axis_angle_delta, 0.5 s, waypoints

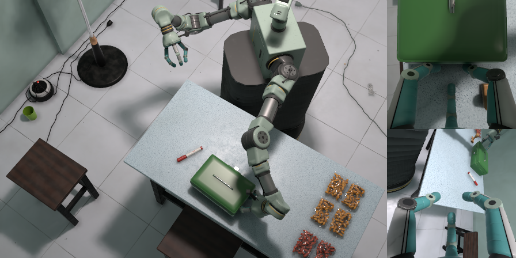R 474 -31 881, -21 77 -60, 83 46 30, 50, tips 0 -33 146, 28 17 147, -28 17 147. L 303 690 754, 30 -36 -88, -38 -89 24, 49, tips 0 33 146, 28 -17 147, -28 -17 146. Camera 627 1182 2678, -7 -43 -90, -98 20 -2

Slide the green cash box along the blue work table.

right position: 0.0 0.0 0.0; rotation: 0.94 -0.33 0.00 0.1; gripper: 5.0; thumb: 0.0 0.0 0.0; index: 0.0 0.0 0.0; middle: 0.0 0.0 0.0
left position: 1.1 -1.3 0.0; rotation: -0.94 -0.33 0.00 0.1; gripper: 5.0; thumb: 0.0 0.0 0.1; index: 0.1 0.0 0.0; middle: 0.0 0.0 0.0
